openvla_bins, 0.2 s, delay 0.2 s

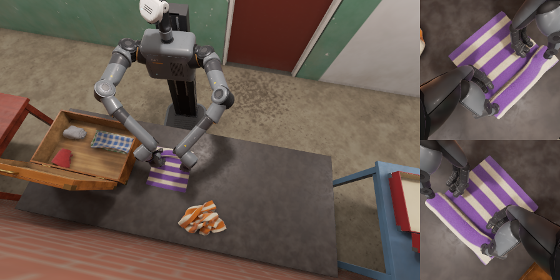R -301 100 1231, 12 -34 93, 9 94 33, 37, tips 17 20 123, 26 73 125, 6 73 124, -15 73 121. L -148 121 1224, 3 -35 94, 33 -88 -34, 36, tips 17 -21 123, 26 -73 125, 6 -74 124, -15 -73 121. Base. Camera 1999, 3 -39 -92

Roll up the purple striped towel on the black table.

128 126 123 110 122 129 97 128 128 128 128 128 128 128 128 128 128 128 128 129 126 122 108 130 132 97 128 128 128 128 128 128 128 128 128 128 128 128 128 128 128
